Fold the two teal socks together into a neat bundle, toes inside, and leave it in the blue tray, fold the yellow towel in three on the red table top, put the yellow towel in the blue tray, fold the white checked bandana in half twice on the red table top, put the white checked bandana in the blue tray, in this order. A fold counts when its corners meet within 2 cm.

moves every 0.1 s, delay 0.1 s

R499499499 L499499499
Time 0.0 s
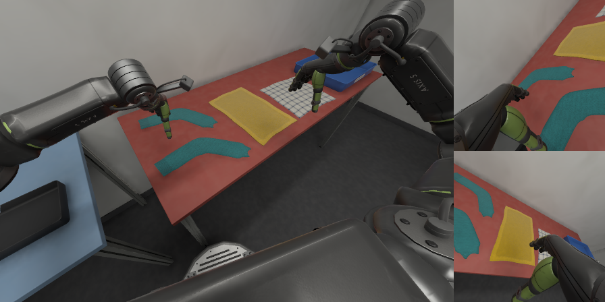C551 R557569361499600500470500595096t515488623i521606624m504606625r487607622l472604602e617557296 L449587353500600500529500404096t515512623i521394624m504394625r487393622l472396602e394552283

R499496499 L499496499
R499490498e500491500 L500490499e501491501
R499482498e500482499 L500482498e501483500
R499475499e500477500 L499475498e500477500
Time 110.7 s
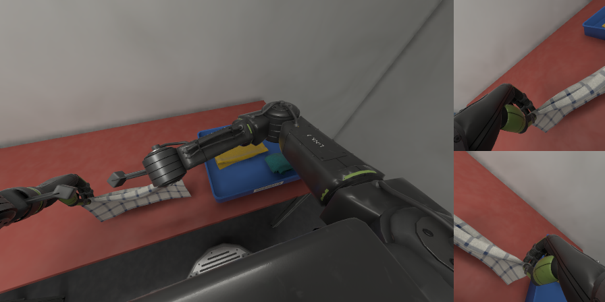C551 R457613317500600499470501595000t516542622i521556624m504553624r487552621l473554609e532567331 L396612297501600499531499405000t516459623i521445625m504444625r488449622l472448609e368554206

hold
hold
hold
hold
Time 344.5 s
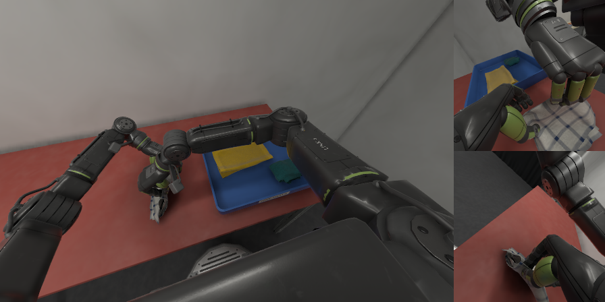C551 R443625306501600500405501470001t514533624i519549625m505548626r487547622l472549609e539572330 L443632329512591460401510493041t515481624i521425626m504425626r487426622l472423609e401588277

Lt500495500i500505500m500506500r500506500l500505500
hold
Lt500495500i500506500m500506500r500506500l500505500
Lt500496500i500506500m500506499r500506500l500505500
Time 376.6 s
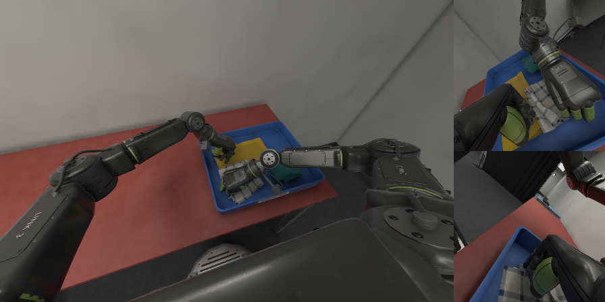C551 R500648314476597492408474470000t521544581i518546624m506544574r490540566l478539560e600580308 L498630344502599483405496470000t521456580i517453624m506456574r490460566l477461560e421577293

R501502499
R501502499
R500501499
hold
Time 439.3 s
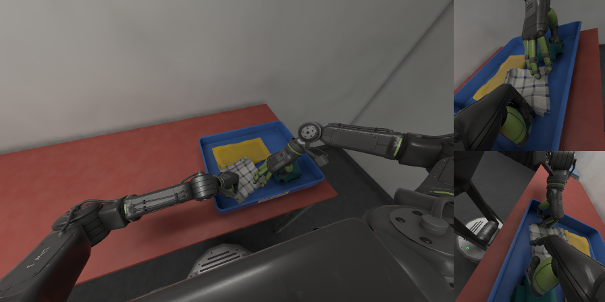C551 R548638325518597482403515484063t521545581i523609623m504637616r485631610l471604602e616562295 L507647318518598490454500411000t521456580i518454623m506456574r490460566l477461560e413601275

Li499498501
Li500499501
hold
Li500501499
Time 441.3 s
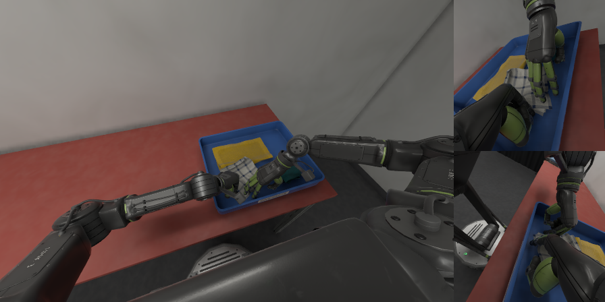C551 R540646317518597481403515483064t521544581i523610623m504637616r485631609l471604602e614567298 L507647318519598490455500411000t521456580i517452624m506456574r490460566l477461560e413601275

R510499507 Li500502499
R510498507 Li500501500
R510498507 Li499497502
R510499506 Li499497502
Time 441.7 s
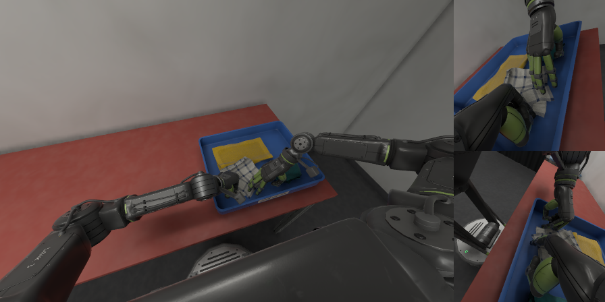C551 R545645321518597481403515483064t521545581i523610623m504637616r485631609l471604602e615566296 L507647318518598490454500411000t521456580i518456623m506456574r490460566l477461560e413601275

R510499507 Li499496501
R510499507 Li499496501
R510498507 Li500498501
R510498506 Li500498501
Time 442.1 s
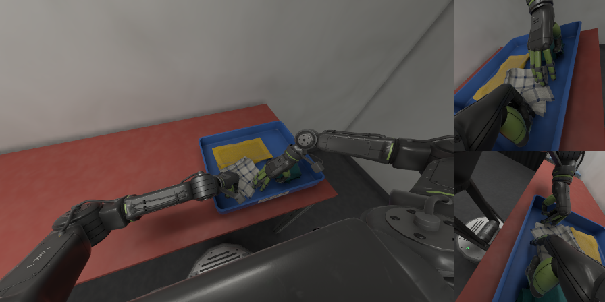C551 R549645324518597481402515483064t521544581i523610623m504637616r485631609l471604602e615565296 L507647318519598490454500411000t521456580i518454624m506456574r490460566l477461560e413601275

R510498506
R510498507 Li499497501
R509498507 Li499496501
R508495505500500499500
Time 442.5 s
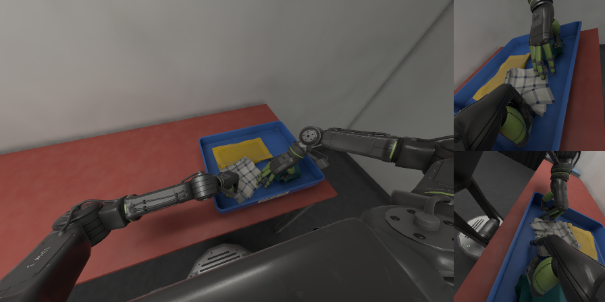C551 R554645328518597481402515483064t521544581i523610622m504637616r485631609l471604602e616564295 L507647318519598490454500411000t521456580i517454624m506456574r490460566l477461560e413601275

R508492505 Li499496501
R505488503 Li499495501
R501483500
R499485499
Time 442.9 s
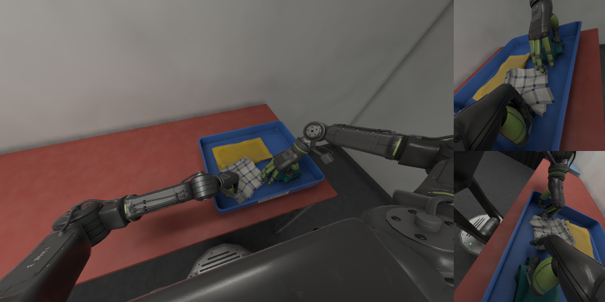C551 R557641330518596481403515483064t521545581i523610622m504637616r485631609l471604602e617563294 L507647318519598490454500411000t521456580i517454624m506456574r490460566l477461560e412601275

Li499494502
hold
hold
L499497499
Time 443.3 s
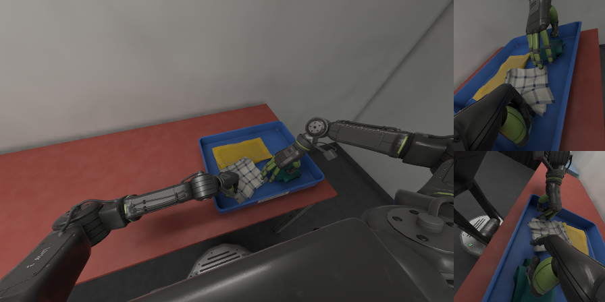C551 R557639330519596481403515483064t521545581i523610622m504637616r485631609l471604602e617562294 L507647318519598490454500411000t521456580i517452625m506456574r490460566l477461560e413601275

L500494499
L503493500i500499500
Ri500504498 L507494500i500503499
L509497500i501503499
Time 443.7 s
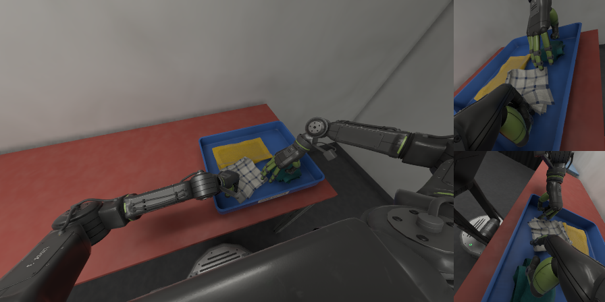C551 R557639330519596481403515483064t521544581i523610622m504637616r485631609l471604602e617562294 L508645318518598490454500411000t521456580i517449625m506456574r490460566l477461560e414601276

L509500500i500503499
L505501500
Li500501500
hold
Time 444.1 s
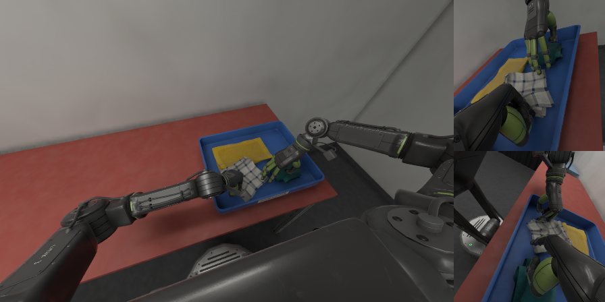C551 R557639330519596481403515483064t521545581i523611622m504637616r485631609l471604602e617562294 L510646319518598490455500411000t521456580i517452625m506456574r490460566l477461560e416601277

Ri500504498
hold
R499498499
R495498499501497497500 L501499499501500500500
R491499499502495494500i501504498 L502500500
R490503498502496495500e493501511 L502501499
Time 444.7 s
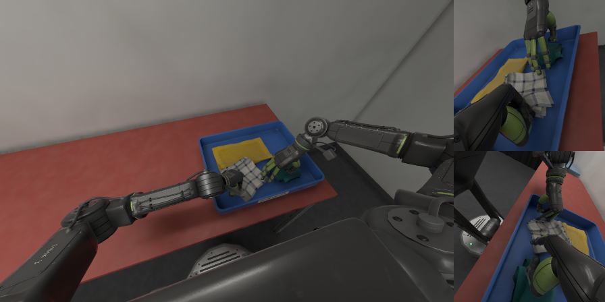C551 R556639330522596483404518481065t521544581i523612621m504637616r485631609l471604602e615563296 L511646319518598491454500411000t521456580i517452624m506456574r490460566l477461560e416602277

R492507496e495502507 L502502499
R495509497i500504498
R498509497 L500500499
R499507499500500500500 L499500499
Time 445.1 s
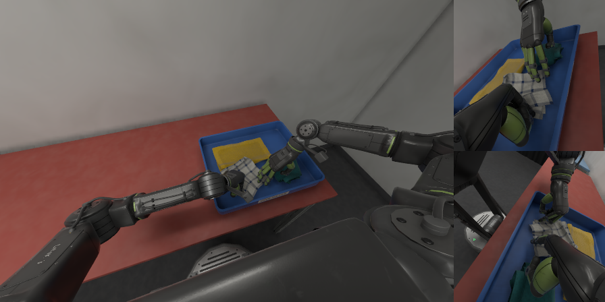C551 R553642329525595484405522479067t521544581i523616620m504637616r485631609l471604602e614564297 L512647319518598491454500411000t521456580i517452624m506456574r490460566l477461560e417602277

R499504499i500503498
R499501499i500503498
hold
R500499499
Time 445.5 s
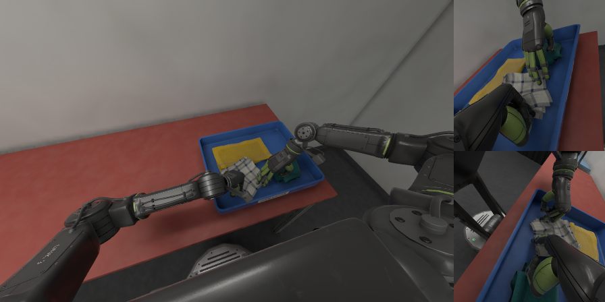C551 R553644329525595484405522479067t521545581i523617619m504637616r485631609l471604602e614565298 L512647319518598491454500411000t521456580i517452624m506456574r490460566l477461560e417602277

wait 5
R500500499 L499500498
hold
R499499498 L500501498
R499499498
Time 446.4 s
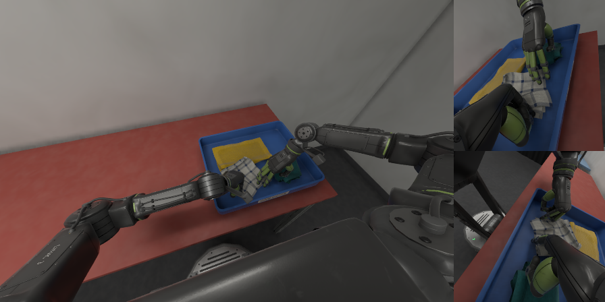C551 R553644329525595484405522479067t521544581i523617619m504637616r485631609l471604602e614565298 L512647319518598491455500411000t521456580i517452624m506456574r490460566l477461560e417602277

hold
hold
Li500499500
hold
hold
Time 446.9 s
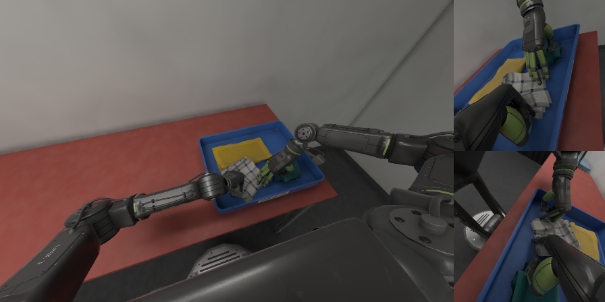C551 R553645329525595484405522479067t521545581i523617619m504637616r485631609l471604602e614565298 L512647319519598491455500411000t521456580i517454624m506456574r490460566l477461560e417602277

L499500499
hold
L498499498i499497501
L497498498
L496497498i499496501
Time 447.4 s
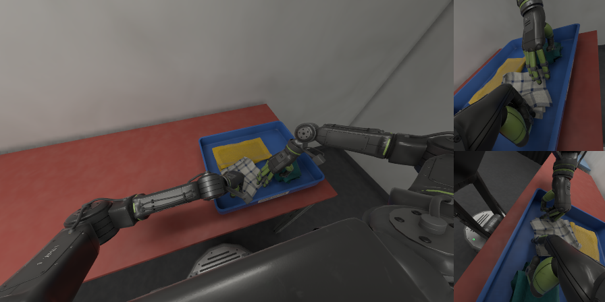C551 R553645329525595484405522479067t521544581i523617619m504637616r485631609l471604602e614565298 L511647318518598491455500411000t521456580i517454624m506456574r490460566l477461560e417602276

L495497498i499496501
L495495497500501500500i500497501
L495493496i500498501
L497492496
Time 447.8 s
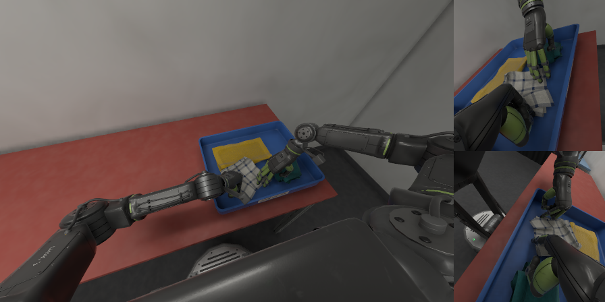C551 R553645329525595484405522479067t521544581i523617619m504637616r485631609l471604602e614565298 L509646318518598491454500411000t521456580i517452624m506456574r490460566l477461560e415601276

L499492496
L501493497
L501496499i500501500
hold
